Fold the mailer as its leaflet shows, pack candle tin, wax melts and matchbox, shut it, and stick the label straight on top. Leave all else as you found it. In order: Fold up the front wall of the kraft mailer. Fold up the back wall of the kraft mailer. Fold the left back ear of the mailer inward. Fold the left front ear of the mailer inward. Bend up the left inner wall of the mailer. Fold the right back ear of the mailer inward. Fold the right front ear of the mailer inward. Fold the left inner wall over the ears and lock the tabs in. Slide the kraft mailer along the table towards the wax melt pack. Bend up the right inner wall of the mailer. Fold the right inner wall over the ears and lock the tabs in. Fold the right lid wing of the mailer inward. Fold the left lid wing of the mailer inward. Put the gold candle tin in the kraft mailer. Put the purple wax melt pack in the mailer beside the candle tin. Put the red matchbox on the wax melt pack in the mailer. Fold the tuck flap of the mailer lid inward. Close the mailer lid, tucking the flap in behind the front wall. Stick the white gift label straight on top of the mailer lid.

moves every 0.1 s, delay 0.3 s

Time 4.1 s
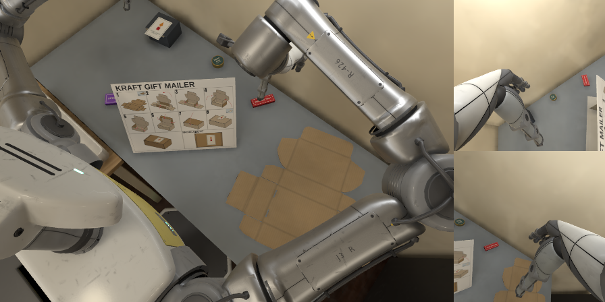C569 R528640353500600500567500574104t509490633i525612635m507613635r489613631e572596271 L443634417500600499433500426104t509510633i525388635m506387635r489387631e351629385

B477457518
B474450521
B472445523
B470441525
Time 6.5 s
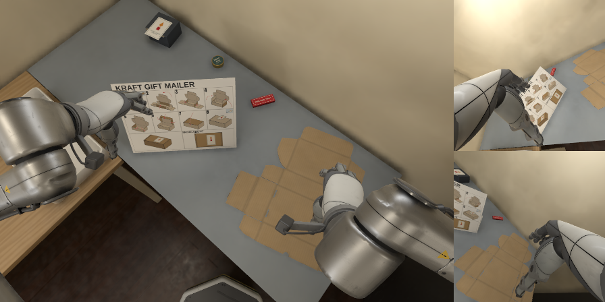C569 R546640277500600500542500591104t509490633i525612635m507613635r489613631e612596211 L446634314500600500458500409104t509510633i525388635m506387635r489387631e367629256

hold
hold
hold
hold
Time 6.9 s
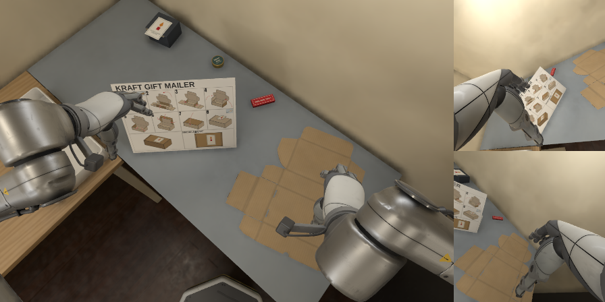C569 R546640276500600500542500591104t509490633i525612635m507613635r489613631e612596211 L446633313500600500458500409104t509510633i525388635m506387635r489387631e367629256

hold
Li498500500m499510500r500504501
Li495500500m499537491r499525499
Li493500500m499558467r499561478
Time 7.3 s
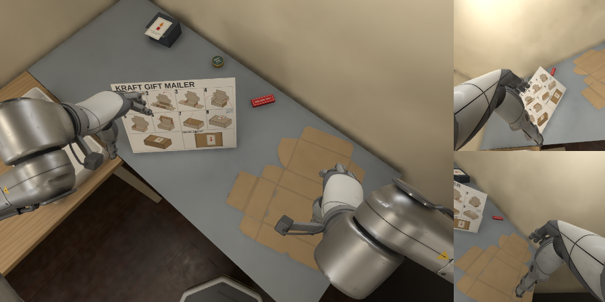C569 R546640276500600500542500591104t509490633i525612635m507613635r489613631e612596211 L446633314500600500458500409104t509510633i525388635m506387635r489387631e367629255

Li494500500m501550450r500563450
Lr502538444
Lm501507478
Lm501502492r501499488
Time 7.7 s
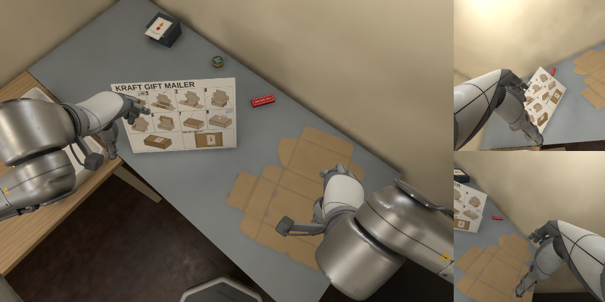C569 R546640276500600500542500591104t509490633i525612635m507613635r489613631e612596211 L446633314500600500458500409081t509510633i519388635m506438614r487435621e367629255

Lm500501496r500500496
Lr500500498
hold
Ri499500500m500495500r500499500
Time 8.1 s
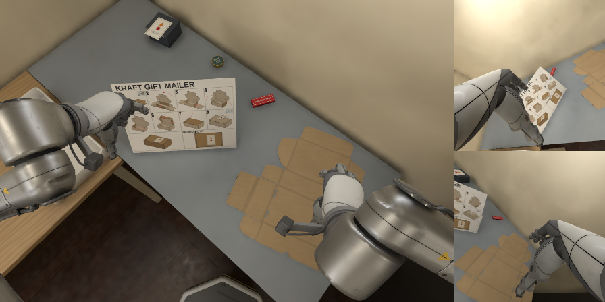C569 R546640276500600500542500591104t509490633i525612635m507613635r489613631e612596211 L446633314500600500458500409073t509510633i517388634m507453581r489456573e367629255

Ri496500500m499469495r499481501
Ri494500500m499443473r499449488
Ri493500499m500445454r500434456
Rm501469453r501455445
Rm501491477r502483458
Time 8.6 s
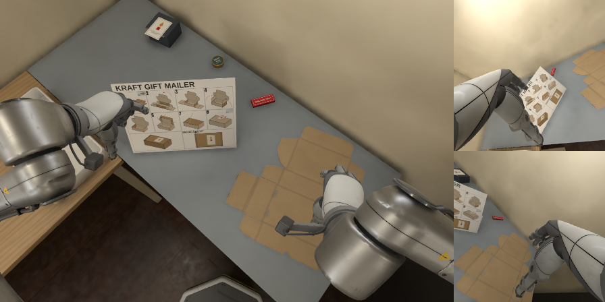C569 R546640276500600500542500591096t509490633i522612635m506592633r488601632e612596211 L446633314500600500458500409073t509510633i517388634m507453580r489456571e367629256

Rm501497492r501499481
Rm500499496r501500492
Rr500500496
hold
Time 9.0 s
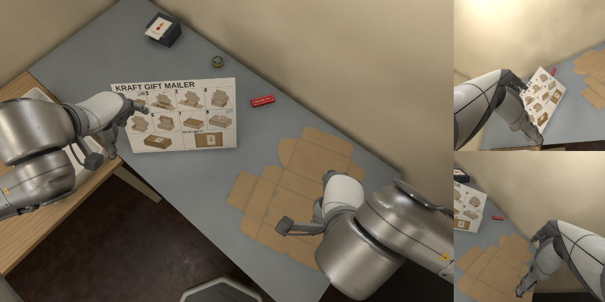C569 R546640276500600500542500591072t509490633i517608636m507548585r489543577e612596211 L446633314500600500458500409073t509510633i517388634m507453580r489456571e367629256

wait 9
R499500498500500501500
R495504497499500504500
R488508496497499509500e500508503
R481512495495499514500e502512503
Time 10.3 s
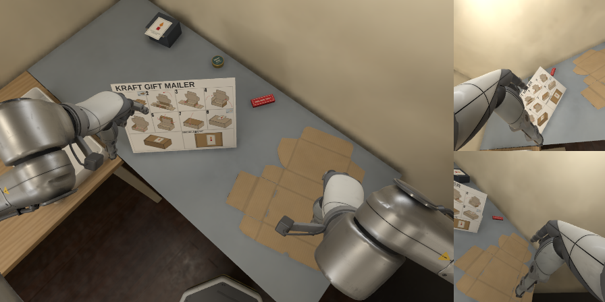C569 R546640276500600500542500591071t509490633i517608636m507547581r489543571e612596211 L446633314500600500458500409073t509510633i517388634m507453580r489456571e367629255

R474514493493500520500e501515504
R466516490491502525500e503520504
R460514489488503531500e502524505
R454509488485505536500e504531505
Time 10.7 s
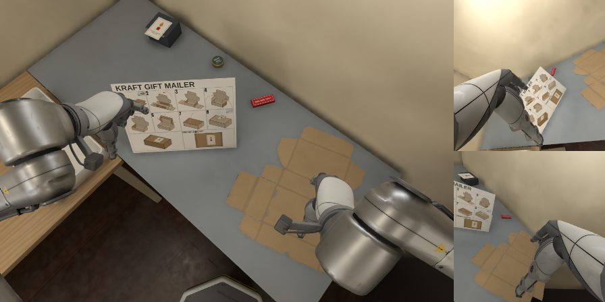C569 R539644275486599494541511591071t509490633i517608636m507547581r489543571e612599212 L446633314500600500458500409073t509510633i517388634m507453580r489456571e367629256

R451502489483509541500e505537504
R450494492479513546500e505543503
R454486498475517550500e504547501 Le501501503
R461477507469522554500e503552500
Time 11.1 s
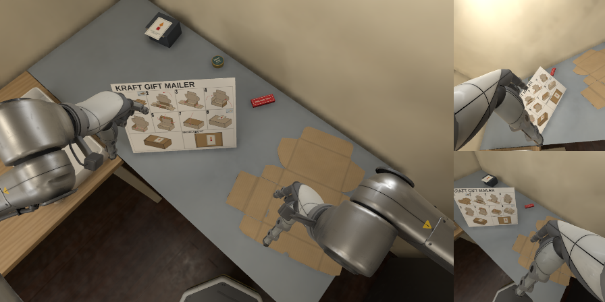C569 R520649270444580479534545583071t509490633i517608636m507547581r489543571e613608214 L446633314500600500458500409073t509510633i517388634m507453580r489456571e367629255

R474472519463527556500e502558497
R490473533457530557500e500562494
R509481548451533558500e498567490
R529495561446535558500e495568487
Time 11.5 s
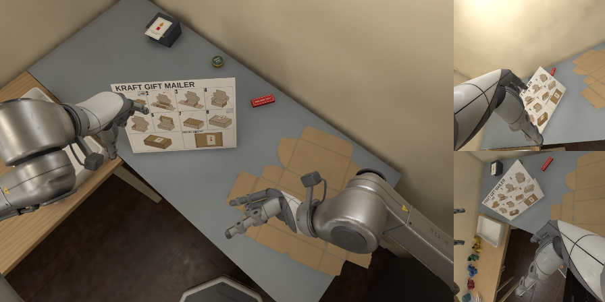C569 R500639271403516482505586551071t509490633i517608636m507547581r489543571e615625214 L446633314500600500458500409073t509510633i517388634m507453580r489456571e367629255

R549514570443536557500e493567483
R564534572443537555500e490562482
R573553568444537552500e489554482
R577567558445536548500
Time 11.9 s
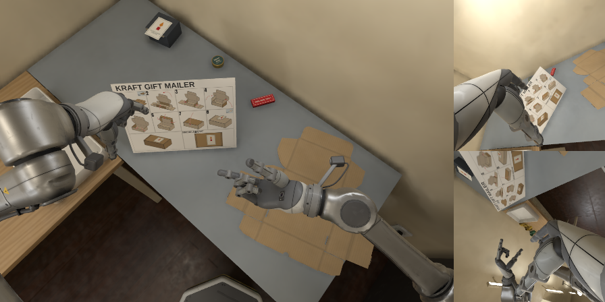C569 R504630291418453532451587503071t509490633i517608636m507547581r489543571e615649211 L446633314500600500458500409073t509510633i517388634m507453580r489456571e367629255

R575578545447535542500
R568581530450533537500e488529491
R557582514452529533500e488523494
R543581498453524529500e489518496
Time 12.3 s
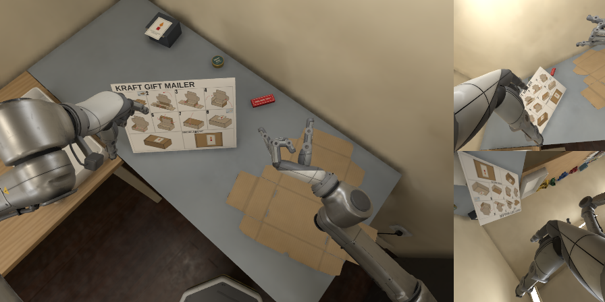C569 R538654325492479598402519496071t509490633i517608636m507547581r489543571e612669204 L446633314500600500458500409073t509510633i517388634m507453580r489456571e367628255

R528578484453519526500e490513498
R515572472455514523500e491511500
R504563464457510520500e493507502
R498553460459506517500e494503504
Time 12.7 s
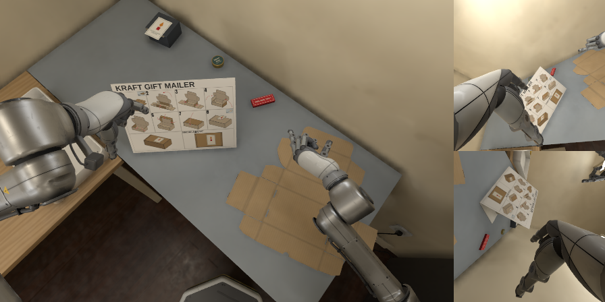C569 R561691330522549584407485533071t509490633i517608636m507547581r489543571e608678200 L446633314500600500458500409073t509510633i517388634m507453580r489456571e367628255

R495542460462502515500e494499506
R495533461466500513500e495497508
R499523465471498511500e496494509
R503515470475497509500e497492511
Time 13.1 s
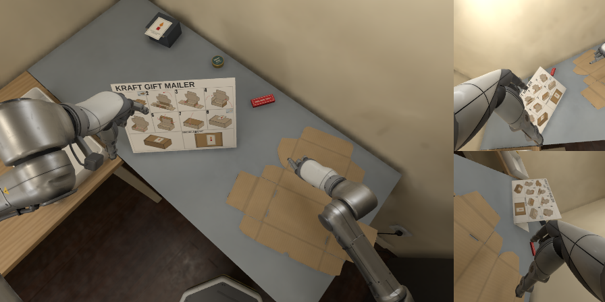C569 R562719314511592539416487553071t509490633i517608636m507547581r489543571e605683199 L446633314500600500458500409073t509510633i517388634m507453580r489456571e367629255

R506508476479496507500
R508504482483496506500
R509500487487497505500
R507499491491498503500
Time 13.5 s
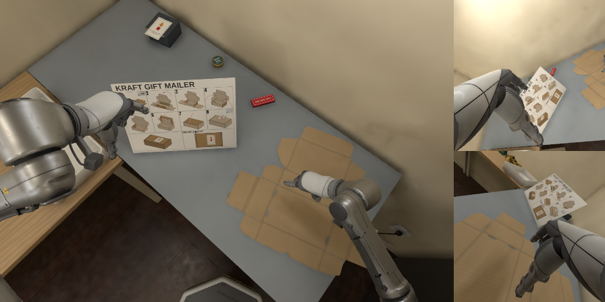C569 R561729298496600500416496554071t509490633i517608636m507547581r489543571e604681201 L446633314500600500458500409073t509510633i517388634m507453580r489456571e367628255

R504498494495499502500
R502498496498499501500
hold
hold
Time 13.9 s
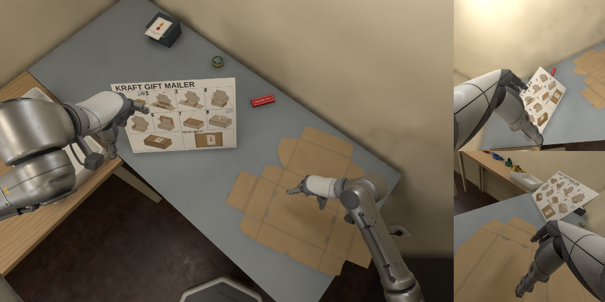C569 R563729293490598483414500551071t509490633i517608636m507547581r489543571e604678204 L446633314500600500458500409073t509510633i517388634m507453580r489456571e367629255

hold
hold
hold
R501498498
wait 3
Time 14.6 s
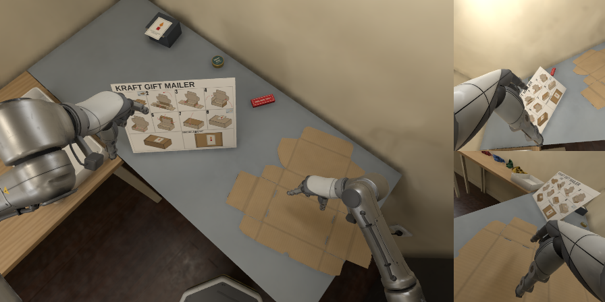C569 R563729292490598482413500550071t509490633i517608636m507547581r489543571e604678205 L446633314500600500458500409073t509510633i517388634m507453580r489456571e367629255

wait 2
L501503501500499500500
L502512505499498500500e505513506
Re498499502 L504524512499496500500e509521509
L506536518499494500500e512530511
L509548521498493500500e516537512
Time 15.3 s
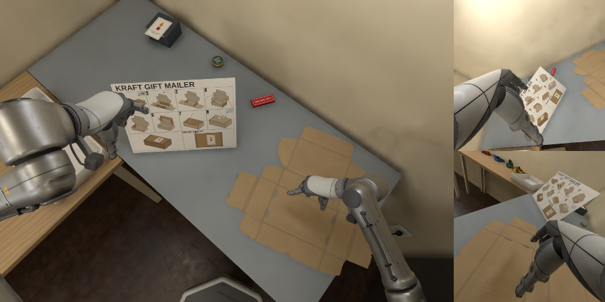C569 R564729292490598482413500550071t509490633i517608636m507547581r489543571e604678205 L446634314500600500458500409073t509510633i517388634m507453580r489456571e367629255

L513564520497492501500e519549511
L518574518498491502500e524554510
L525584513499491503500e530561507
L533592505500492504500e536566503
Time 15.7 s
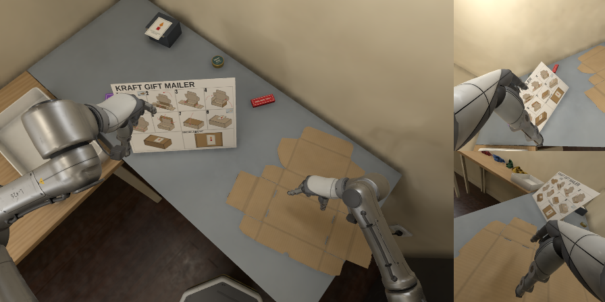C569 R564729292490598482413500550071t509490633i517608636m507547581r489543571e604677205 L448648321501600497465497406073t509510633i517388634m507453580r489456571e371640259

L541596494501493505500e541569498
L550595482503495505500e546570491
L558590469504497505500e550569485
L566582457506500504500e553566478
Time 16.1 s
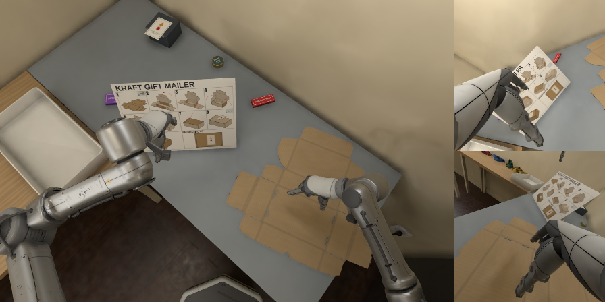C569 R564729292490598482413500550071t509490633i517608636m507547581r489543571e604677205 L457682327498600493477493403073t509510633i517388634m507453580r489456571e382663262

L572571445508502502500e555561472
L576557436510504500500e555554467
L576541430511506498500e554546464
R500499498 L575526428511507496500e552539463
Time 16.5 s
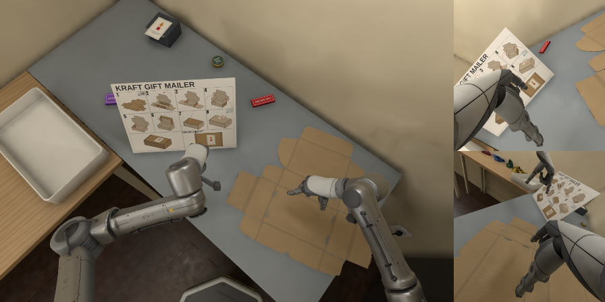C569 R564729292490598482413500550071t509490633i517608636m507547581r489543571e604678205 L479719317491600497482495402073t509510633i517388634m507453580r489456571e402691257

L570513428511507494500e549532463
L563502431510507492500
L554494436509506491500
L544489445508505492500
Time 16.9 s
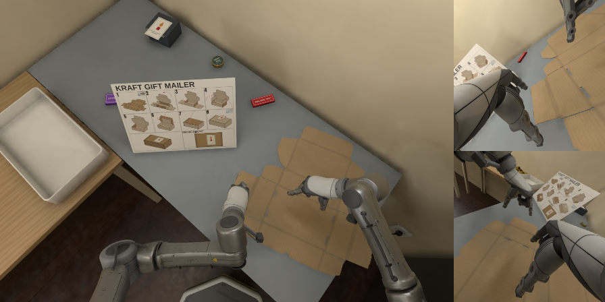C569 R564729292490598482413500550071t509490633i517608636m507547581r489543571e604678205 L507736294492599510476508403073t509510633i517388634m507453580r489456571e424711242

L534488456507504493500
L524489468505503494500
L513493481502502496500
L505496492
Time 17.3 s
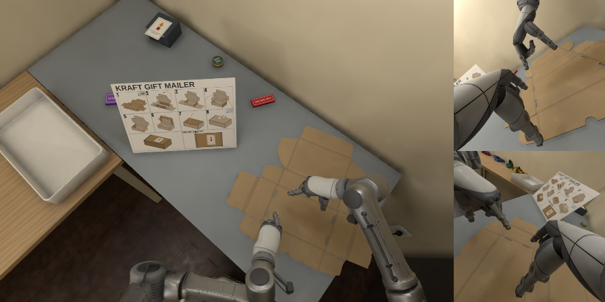C569 R564729292490598482413500550071t509490633i517608636m507547581r489543571e604678205 L535736265505596526469527409073t509510633i517388634m507453580r489456571e440719229

hold
L499499500500501500500
hold
hold
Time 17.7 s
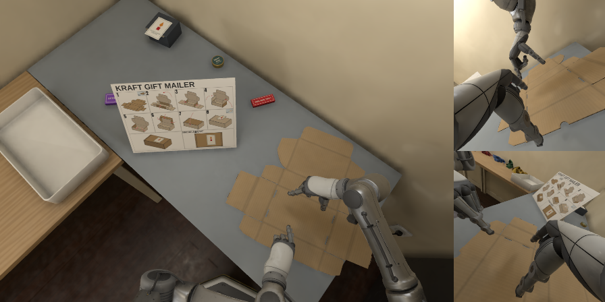C569 R564729292489598482413500550071t509490633i517608636m507547581r489543571e604678205 L543733256511595531468532411073t509510633i517388634m507453580r489456571e445721224

hold
hold
hold
hold
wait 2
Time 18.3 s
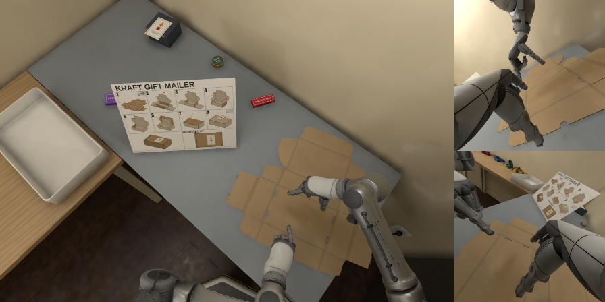C569 R564729292490598482413500550071t509490633i517608636m507547581r489543571e604678205 L543733257511595530467532411073t509510633i517388634m507453580r489456571e445720225

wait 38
R499517499t501504501i500501500 L499508499t501496500i500507501
R499535499t501508501i499497500 L499516500t501492501i499510501
R499544499t502510501i500494500 L499519500t501490501i499512501
R499540500t501506500i500494500 L500518501t502490500i500511500
R499531499t500508501i500493501m500500498r500500499 L499518500t502489500i500511497
R499521498t500499500i500501500m500500499r500500501 L499516500t502490496i500511493
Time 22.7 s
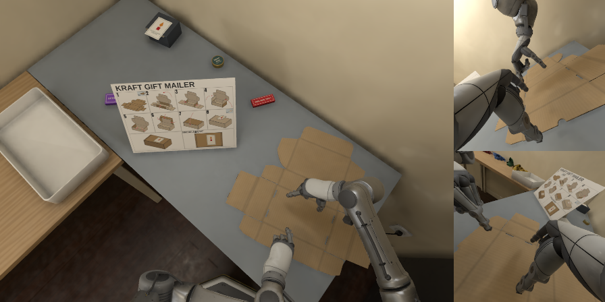C569 R564736292489598482413500550067t509494634i516607636m507547581r489543571e602680205 L543736257511595530467532411066t509506634i517395635m507453580r489456571e444721224

R499515499t500501499i500499499r500500501 L499510499t502490493i500510490
R499513499t500500499i500500499m500500501 Lt502491490i500504495
R499508499t500502499i500498499 Lt501496495i500504495
Rt500513501i500489501m500500499r500500498 L500499500t501496495
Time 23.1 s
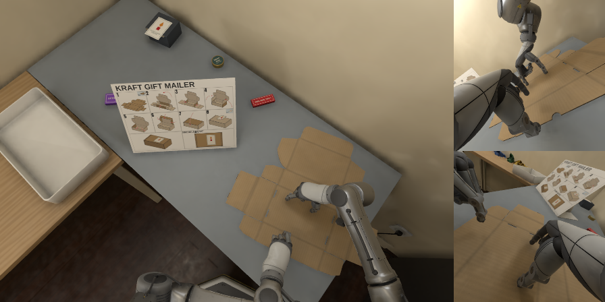C569 R564751292489598482413500550056t510502635i516600636m507547579r489543571e597684206 L543744257511595530467532411041t512490632i516412630m507453580r489456571e442721222

Rt501503500i500499500m500501500r500500499
Rt501504500
Rt501504501m500500501r500500501 L500501500t500498503i501504499m500500499r500500499
R500507499t501504501 L499511499t500499500i500501500m500500499r501500500
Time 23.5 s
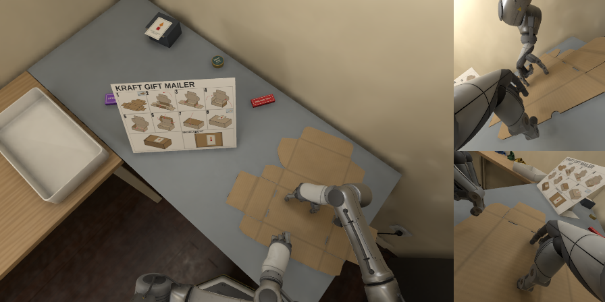C569 R564752292490598482413501550056t510500633i516599635m507547580r489543571e595684207 L542745257511595531467532411031t514483624i516418624m507453580r489456571e442721222

R500509499t501505501 L499522499t500498501i500503500r500500499e497500499
R500511498i499498501 L499524500t500500498i499498500m500500501r500500501e497500500
R499513497t501506501 L501519502i500498500e499500500
R499513496t501507501i499498500 L503510507e502500503
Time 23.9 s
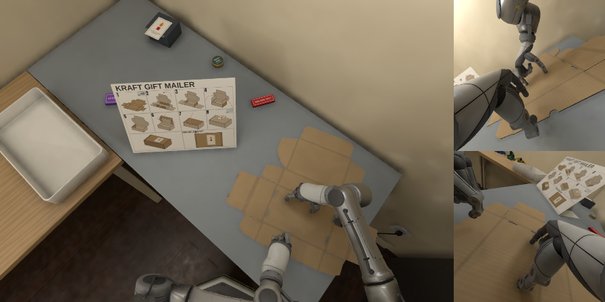C569 R564752292491598482414501550057t510501634i517599635m507547580r489543571e595684207 L542748256511595531467533411028t514481624i517420623m507453580r490456571e442722222

R499513495t500506501 L505504511e505498506
R499513495t500509501i500494500m500500499r500500499 L505503513
R499513495t501515501i501488501m500500496r500500497 L504503511
Rt501515501 L503503508
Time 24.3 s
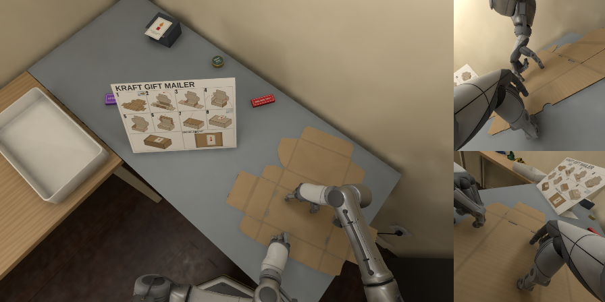C569 R564752292491598483413500550057t510500634i516599635m507547580r489543571e595684207 L543753258511595530467532411029t515481621i517418623m507453581r489456572e441721222

Rt501513501i501490501m500500497r500500497 Lt501493501
Rt501511501i501492501m500500497r500500497 L501501505503499499500t502491502
Rt501511501m500500497r500500497 L500498504505499498500t502489502
Rt501511501m500500497r500500497 L500495504507500497500t502487501
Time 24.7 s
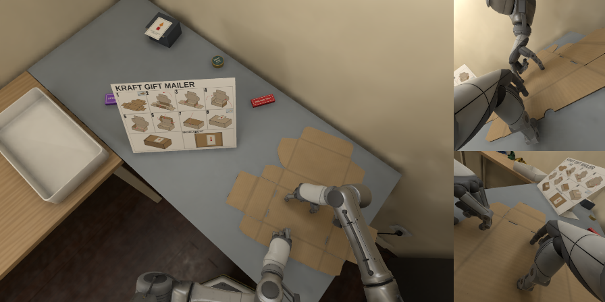C569 R564752292491598483413501550057t510500634i516599635m507547577r489543569e595684207 L545753260511595529467531411036t514488621i517418623m507453581r489456572e443721224

Rt501511501m500500497r500501497 L500492503508500497500t503485500
Rt501511501m500500497 L500490503509500497500t503483499
L501488503508500497500t503481498
Rt501511501m500501498r500501498 L502487506t504479497
